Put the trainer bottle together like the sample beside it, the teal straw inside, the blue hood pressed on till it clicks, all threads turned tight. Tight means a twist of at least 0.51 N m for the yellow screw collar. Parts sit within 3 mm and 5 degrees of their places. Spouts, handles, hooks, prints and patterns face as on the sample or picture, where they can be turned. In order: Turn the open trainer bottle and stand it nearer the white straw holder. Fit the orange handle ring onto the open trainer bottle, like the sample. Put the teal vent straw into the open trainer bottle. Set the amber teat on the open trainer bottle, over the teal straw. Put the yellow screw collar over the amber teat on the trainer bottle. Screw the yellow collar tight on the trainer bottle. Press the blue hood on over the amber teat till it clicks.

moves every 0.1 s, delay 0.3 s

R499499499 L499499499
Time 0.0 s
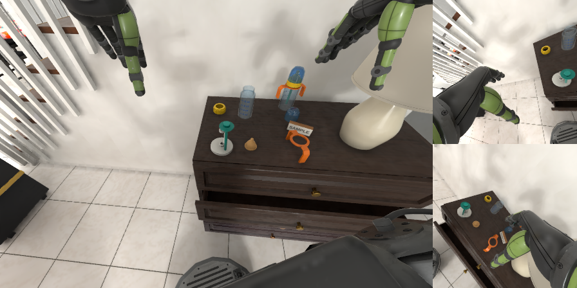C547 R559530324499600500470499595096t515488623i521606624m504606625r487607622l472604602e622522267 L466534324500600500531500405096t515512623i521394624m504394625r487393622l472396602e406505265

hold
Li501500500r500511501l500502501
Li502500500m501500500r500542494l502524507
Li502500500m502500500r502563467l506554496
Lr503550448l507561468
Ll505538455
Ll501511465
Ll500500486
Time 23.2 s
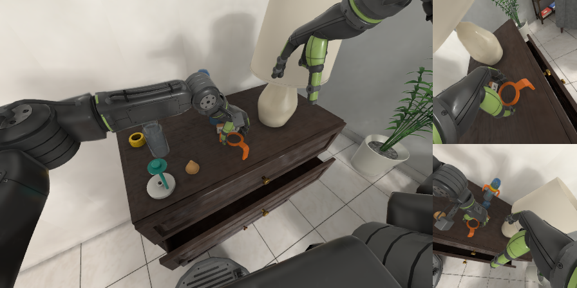C547 R541542331499600499470501595096t515488623i523606624m506606625r490540566l479539560e612534296 L515595344500600500421500438056t514490624i524418625m507419625r490460561l479461555e428545293

L452479498500505500500e471497487
L451479498500505501500r499499499l500499498e472495485
L451480499500505500500e474498485
L450481499500505500500
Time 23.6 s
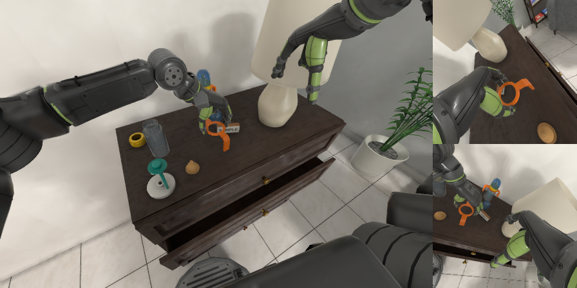C547 R541542331499600499470500595096t515488623i523606624m506606625r490540566l479539560e612534296 L498584345501600500417501445056t515490624i524418625m506419625r490459558l479459553e415543288

L449484499501505501500r500498499
L449486498503506502500
L451491498505506503500
L456497498506506503500e480502482
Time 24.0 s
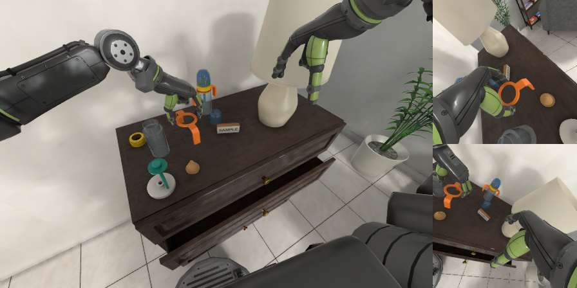C547 R542542331499600499470500595096t515488623i523606624m506606625r490540566l479539560e613534296 L476575345501600501413501451056t515490624i524418625m506419625r490459557l478458551e402542281

L470507497505505503500
L485514498503503502500
L494513499
L499506499501500501500
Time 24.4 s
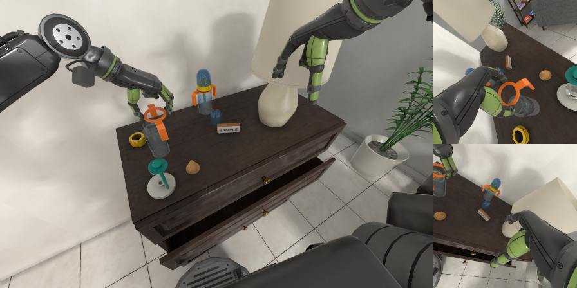C547 R542542331499600499470501595096t515488623i523606624m506606625r490540566l479539560e613534296 L455572345498600508409501459056t515490624i524418625m506419625r490457556l478458551e393543273

L500501499
L500499499500500500500
hold
hold
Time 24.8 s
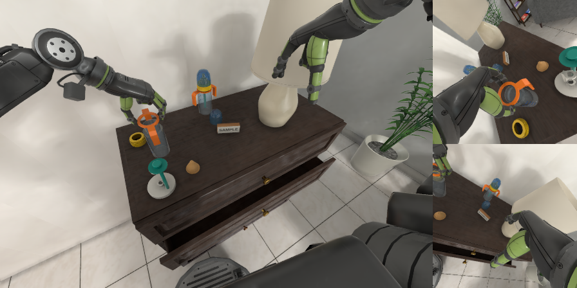C547 R542542331499600499470501595096t515488623i523606624m506606625r490540566l479539560e613534296 L451577345496599511408500462056t515490624i524418625m506419625r490457556l478458551e390546271

hold
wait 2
L500501498500504500500
L500504499500508500500
L500506499500506500500
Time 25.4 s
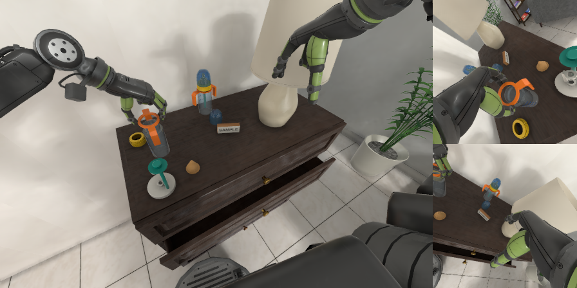C547 R542542331499600499470501595096t515488623i523606624m506606625r490540566l479539560e613534296 L451577345496599511408500462056t515490624i524418625m506419625r490457556l478458551e390546271

L499505499
L499504498i498510499m501508499
L499504499499500499500
L499504499497500499500
